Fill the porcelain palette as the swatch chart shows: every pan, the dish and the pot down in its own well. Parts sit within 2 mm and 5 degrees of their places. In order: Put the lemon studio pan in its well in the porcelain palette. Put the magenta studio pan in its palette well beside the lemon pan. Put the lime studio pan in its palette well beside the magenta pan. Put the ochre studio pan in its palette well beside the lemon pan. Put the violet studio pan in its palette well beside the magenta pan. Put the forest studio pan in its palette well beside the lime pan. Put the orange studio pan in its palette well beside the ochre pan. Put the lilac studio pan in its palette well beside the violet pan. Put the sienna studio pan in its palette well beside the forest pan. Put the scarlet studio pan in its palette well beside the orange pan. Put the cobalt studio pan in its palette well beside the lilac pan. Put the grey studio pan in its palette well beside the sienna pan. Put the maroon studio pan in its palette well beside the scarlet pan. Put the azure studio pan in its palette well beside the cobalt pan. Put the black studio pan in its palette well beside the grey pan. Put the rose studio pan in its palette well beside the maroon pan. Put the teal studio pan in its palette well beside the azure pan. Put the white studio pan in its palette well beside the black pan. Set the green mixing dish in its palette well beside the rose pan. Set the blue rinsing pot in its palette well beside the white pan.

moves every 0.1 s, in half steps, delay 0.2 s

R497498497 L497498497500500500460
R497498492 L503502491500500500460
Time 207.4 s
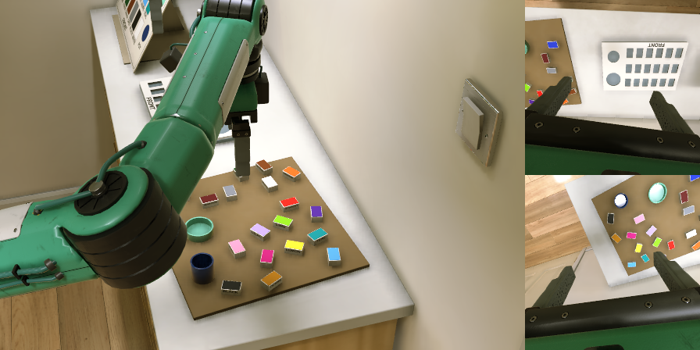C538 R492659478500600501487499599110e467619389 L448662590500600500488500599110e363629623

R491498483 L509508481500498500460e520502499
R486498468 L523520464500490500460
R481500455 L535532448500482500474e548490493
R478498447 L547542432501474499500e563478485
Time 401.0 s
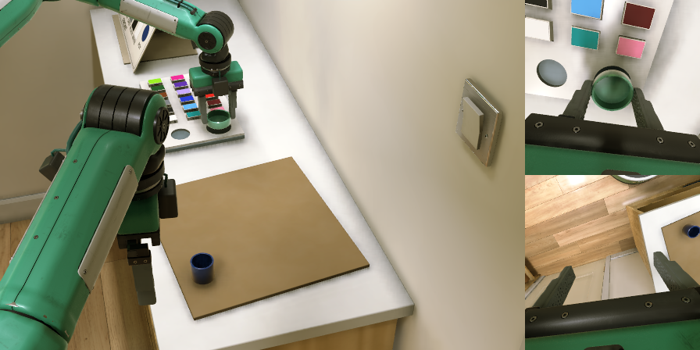C538 R466659416501600501487500599110e438629330 L476729600500600500596500530055e388649622

L499508499
L499506499
L497506500
L499506499
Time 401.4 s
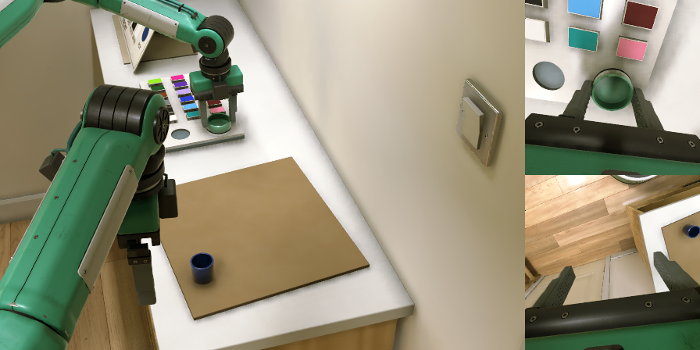C538 R466659416501600501487500599110e438629330 L476732600500600500596500530055e388650621

L499506499
hold
hold
L499498499
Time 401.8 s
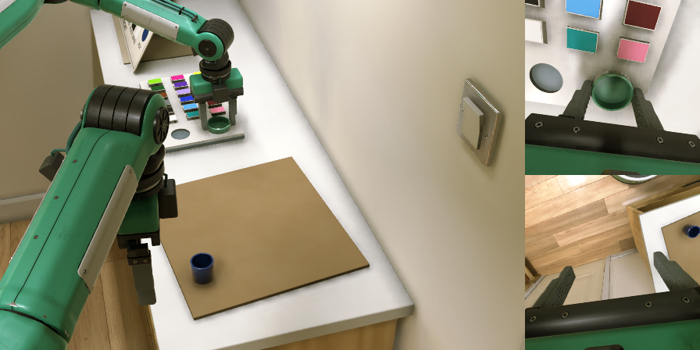C538 R466659416501600501487500599110e438629330 L476734600500600500596500530055e388650621

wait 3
L499498499500500500510
L499498499500500500509
hold
hold
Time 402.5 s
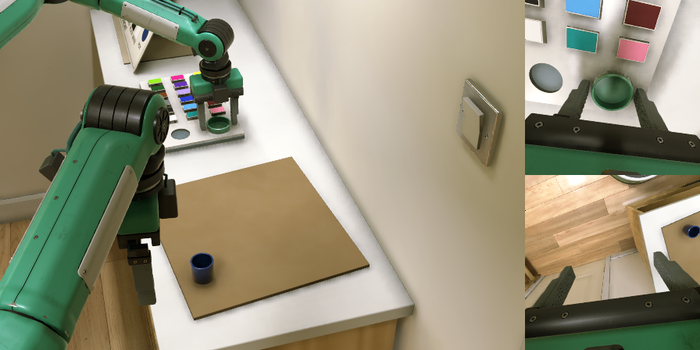C538 R466659416501600501487500599110e438629330 L476734600500600500595500530065e388650621

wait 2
L499484499
L498472496
L498460479
L497456453500502500500
L498462417
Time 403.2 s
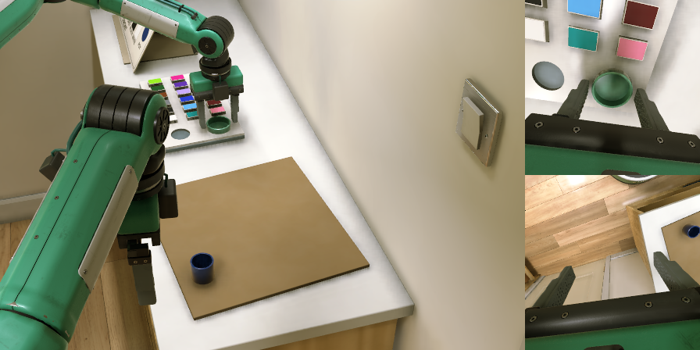C538 R466659416501600501487500599110e438629330 L476731600500600500595500530064e388650622

L499476390500500500490e538484486
L498488376e552482480
L498492370e557484477
L498494370e565488471
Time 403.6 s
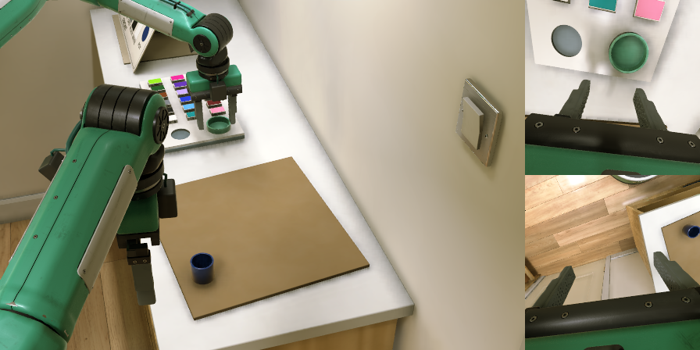C538 R465659416501600501487500599110e438629330 L475724584500600500596500529054e391647620

L496496369e571488465
L496496369e578490457
L496496369e582490450
L498496370e583490443
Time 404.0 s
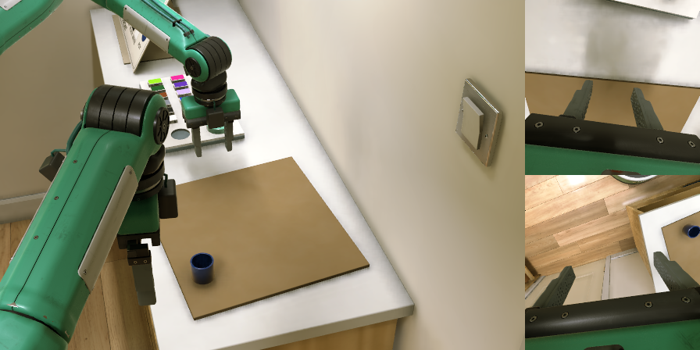C538 R466659416501600501487500599110e438629330 L475723557500600500596500529054e404644614

L496496369e584492436
L498494370e585492426
L496496371
L496496371
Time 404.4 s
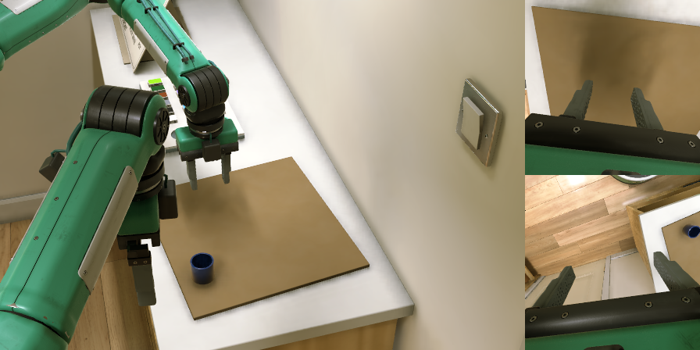C538 R466659416501600501487500599110e438629330 L474723530500600500596500529054e421642603

L497496377
L497496388e562498416
L496498404e551496422
L497496421
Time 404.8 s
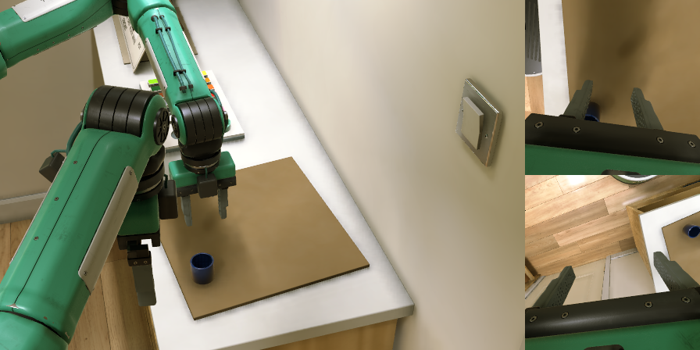C538 R466659415501600501487499599110e438629330 L474722500500600500596500529054e441641581

L498498438
L499504463
L498508485
L497506497
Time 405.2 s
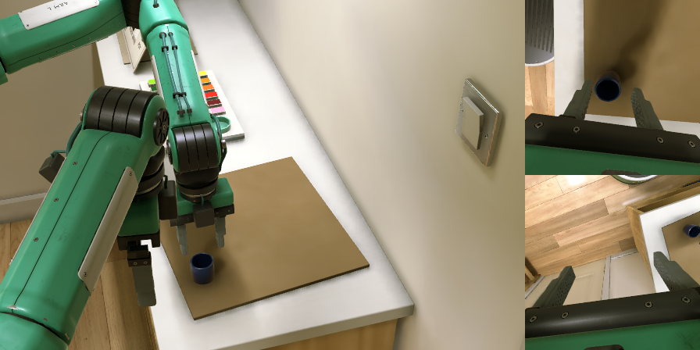C538 R466659415501600501487499599110e438629330 L473722486500600500596500529054e446641572

L497502500
hold
hold
hold
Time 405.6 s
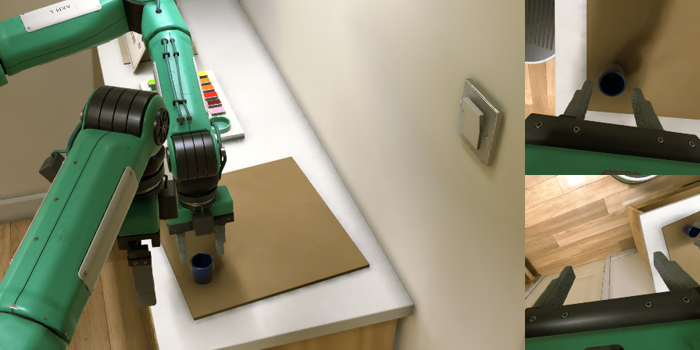C538 R466659415501600501487499599110e438629330 L473724483500600500596500529054e447642569

hold
L497498503
L497500506
hold
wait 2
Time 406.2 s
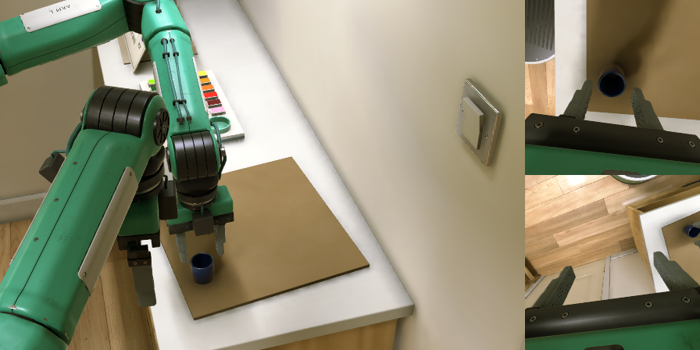C538 R466659415501600501487499599110e438629330 L473724484500600500596500529054e447642570

L497506500501500499500
L496514502
L496520502
L499522501
L499522501
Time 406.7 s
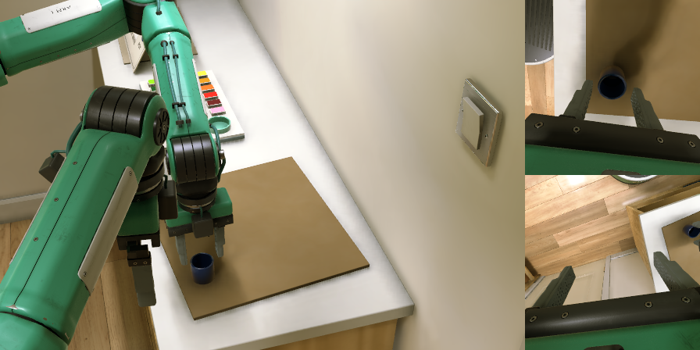C538 R466659415501600501487499599110e438629330 L473725484500600500596500529054e448643570

L497518500
L497512500
L499508501
hold
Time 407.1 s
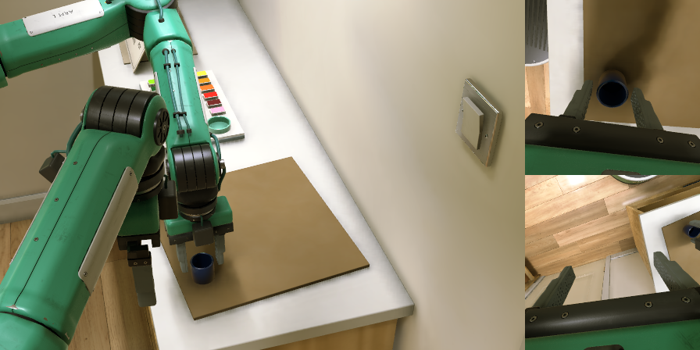C538 R466659415501600501487499599110e438629330 L473730484500600500596500529054e448646569

hold
L499498501500500500479
hold
hold
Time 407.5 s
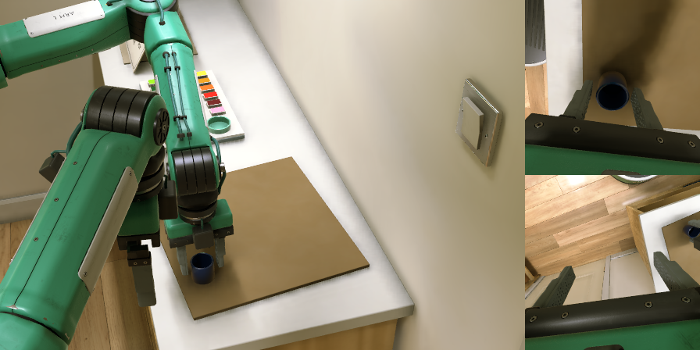C538 R466659415501600501487499599110e438629330 L473731484500600500596500529054e448646569

hold
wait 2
L497482500e500488497
L496464504e495476506
L494448524e484468523
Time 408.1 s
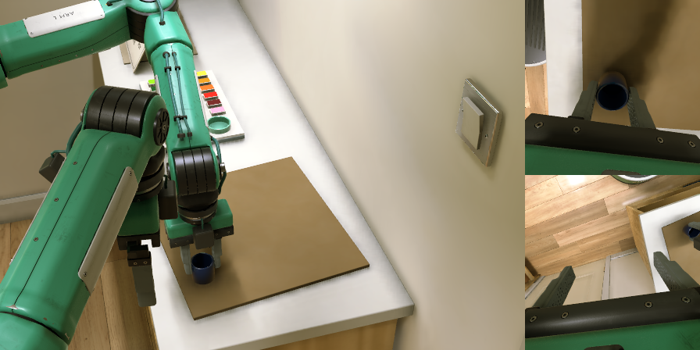C538 R466659415501600501487499599110e438629330 L473731484500600500596500529041e448646569

L489444550
L483454586
L478470618
L474486637e416496608
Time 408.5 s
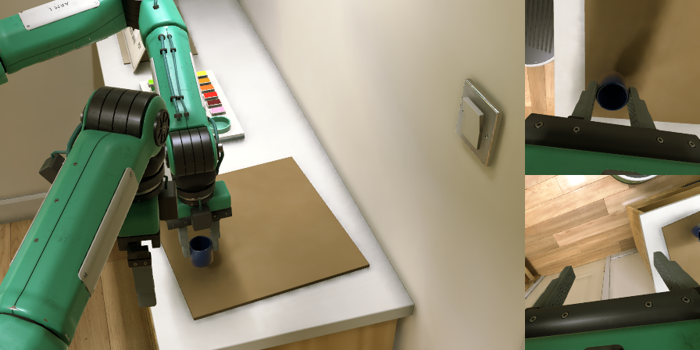C538 R466659415501600501487499599110e438629330 L472722489501600500596499529041e445640574

L473494641e408496603
L471498640
L473498638
L473500638
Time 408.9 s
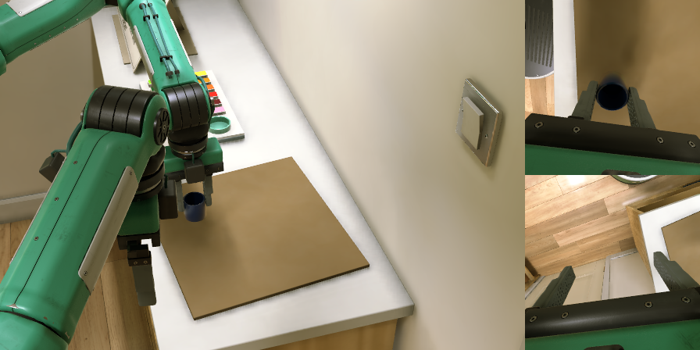C538 R466659416501600501487499599110e438629330 L468718515501600500596499529041e428638596

L473500641e385514571
L473500641e388516560
L473498638e387522551
L473500635501500501500e395524539
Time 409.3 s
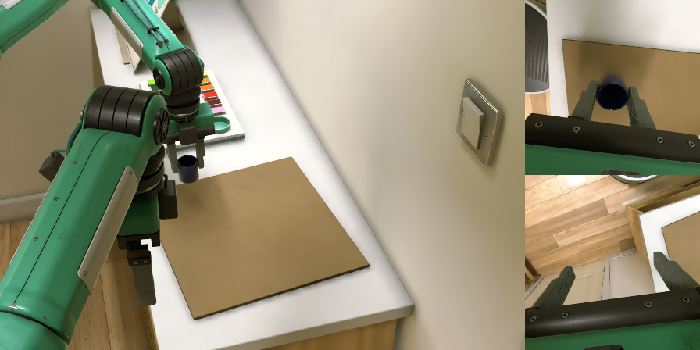C538 R466659416501600501487499599110e438629330 L462718548501600500596499529041e397643617

L474502634e402522529
L477504625
L480508607
L483518583
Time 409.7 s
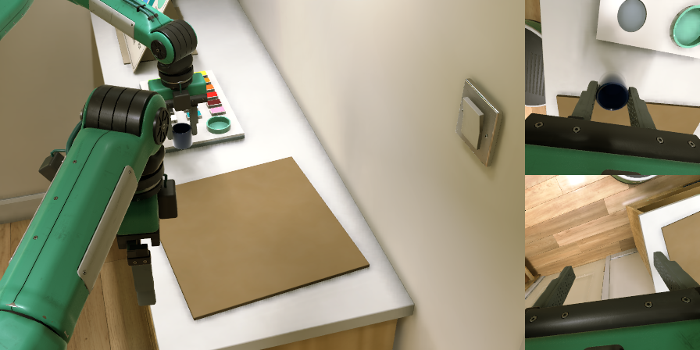C538 R466659416501600501487499599110e438629330 L457719573500600500596500529041e380647623

L488524563
L493526534
L496522513
L499514501
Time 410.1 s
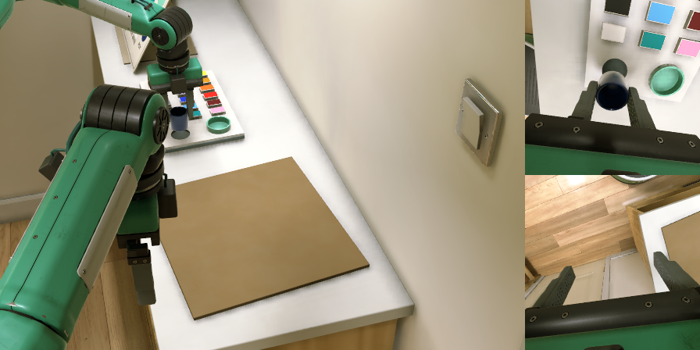C538 R466659416501600501487499599110e438629330 L454722592500600500596500529041e368651626

hold
hold
hold
hold
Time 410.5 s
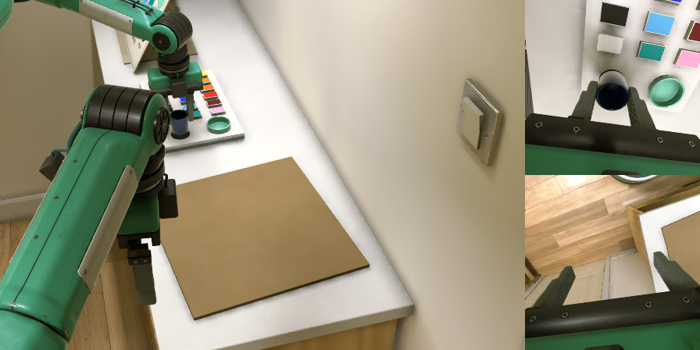C538 R466659416501600501487500599110e438629330 L454726594500600500596500529041e368652626

hold
L500496494
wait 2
L499498499
hold
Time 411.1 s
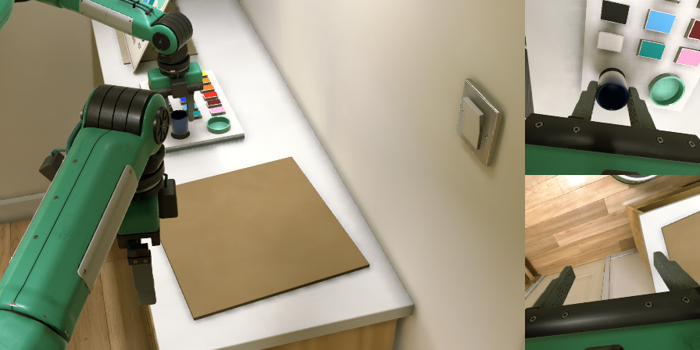C538 R466659416501600501487500599110e438629330 L454726593500600500596500529041e368652626

hold
L499504499
L499510499
L499510499
L499508499
L499508499
L499508499
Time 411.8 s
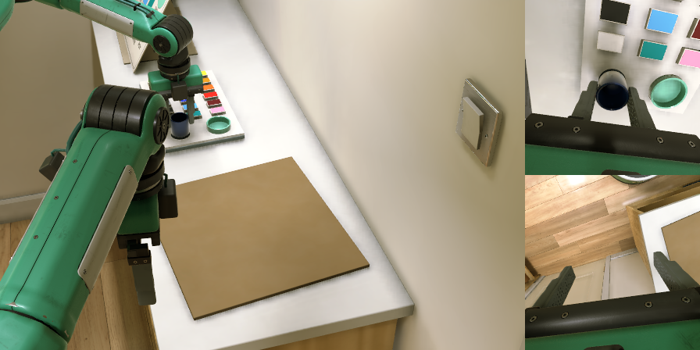C538 R466659416501600501487500599110e438629330 L454728593500600500596500529041e369652626

L499508499
L497506500
hold
hold
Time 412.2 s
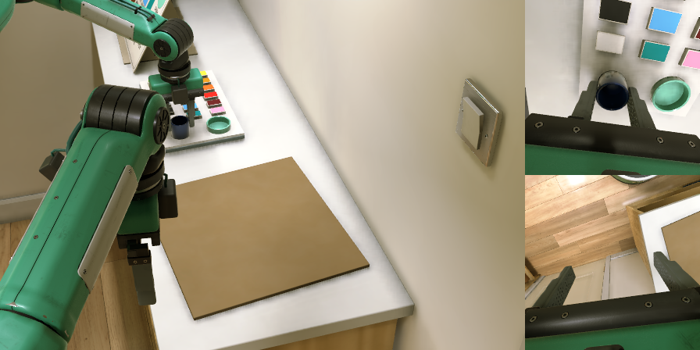C538 R466659416501600501487500599110e438629330 L454730593500600500596500529041e369652626

L499500499
hold
L499500499500500500510
L499500499500500500509
L499500499
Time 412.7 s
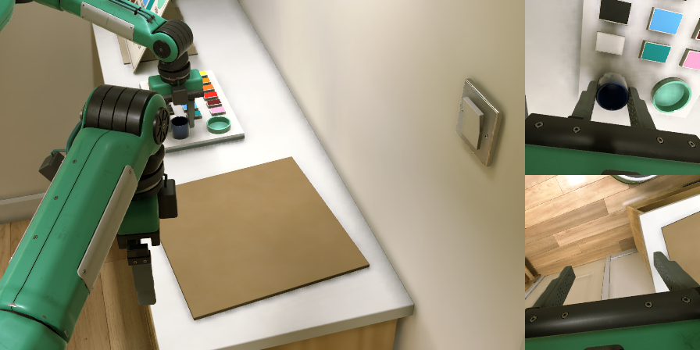C538 R466659416501600501487500599110e438629330 L454730593500600500596500529041e369652626

hold
hold
hold
L499484499
L499468499500500500530
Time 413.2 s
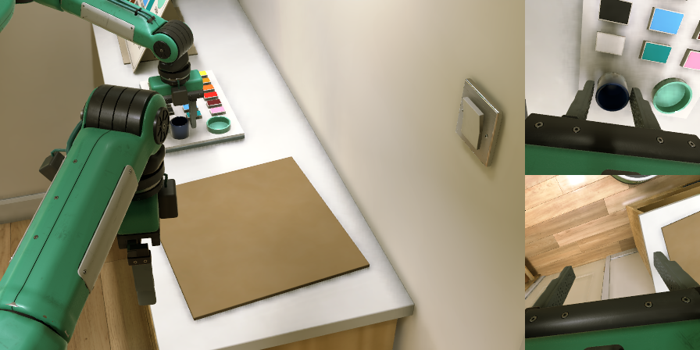C538 R466659416501600501487500599110e438629330 L454731593500600500596500529050e369652626

L498446496
L501430493
L505414477e511478497
L511404459e523472496
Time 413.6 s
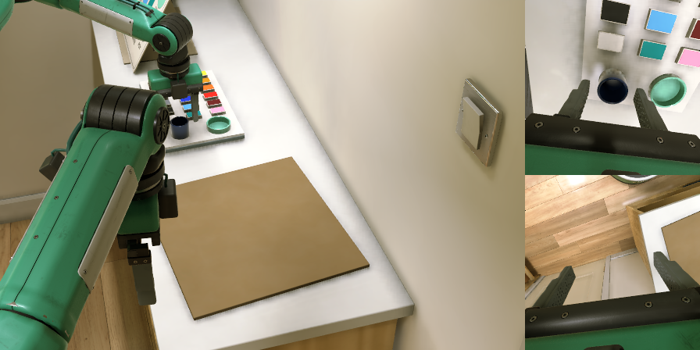C538 R466659416501600501487500599110e438629330 L454725593500600500596500529073e368652626

L517404437e544464491
L523416426
L523436426
L517460437
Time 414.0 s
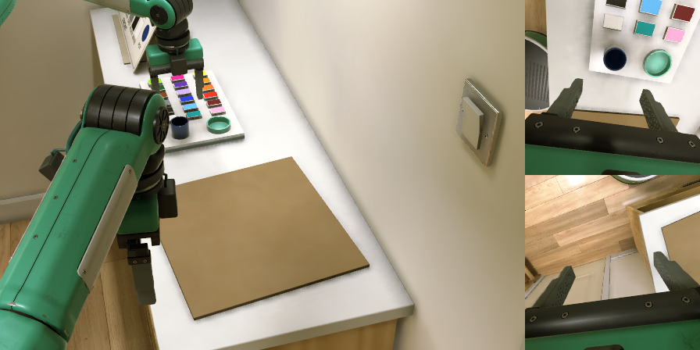C538 R466659416501600501487500599110e438629330 L457704583500600501596499529080e375644624

L511478459
L505488477
hold
hold
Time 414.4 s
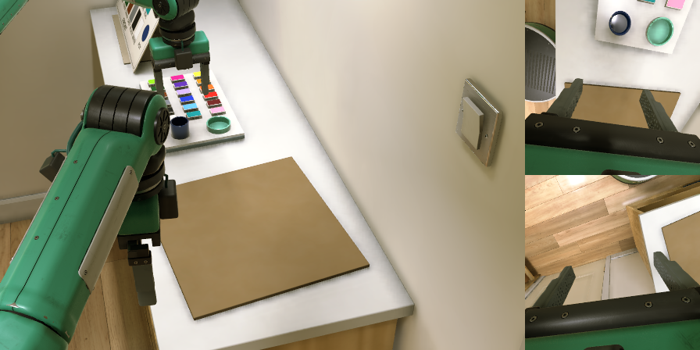C538 R466659416501600501487500599110e438629330 L461697572500600501596500529080e381641622

hold
hold
hold
hold
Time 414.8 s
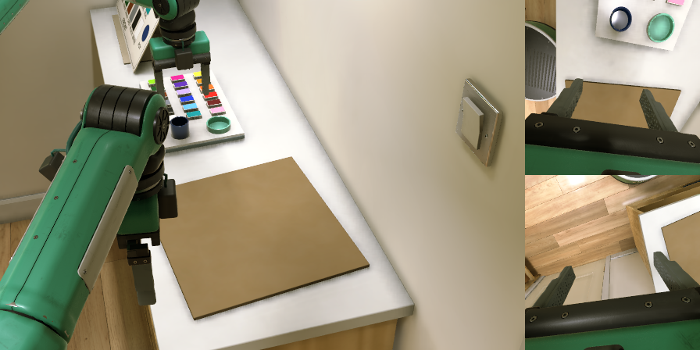C538 R466659416501600501487500599110e438629330 L461696571500600501596500529080e382641622

hold
hold
hold
hold
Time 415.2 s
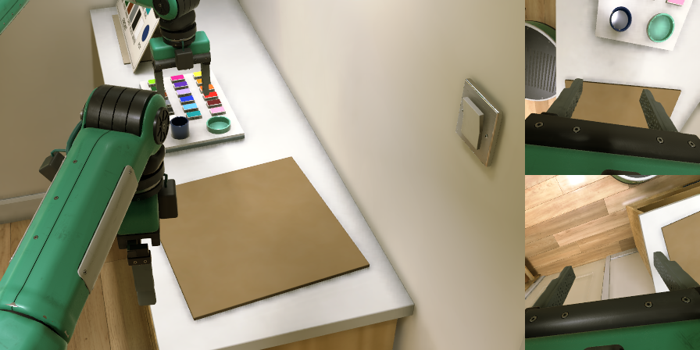C538 R466659416501600501487499599110e438629330 L461696572500600501596500529080e382641622

hold
hold
hold
hold
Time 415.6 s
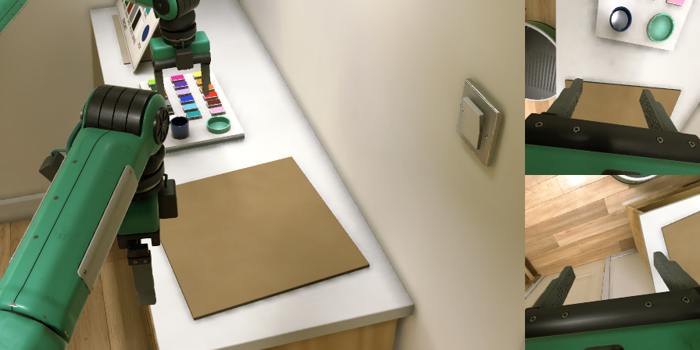C538 R466659416501600501487499599110e438629330 L461696572500600500596500529080e382641622

done
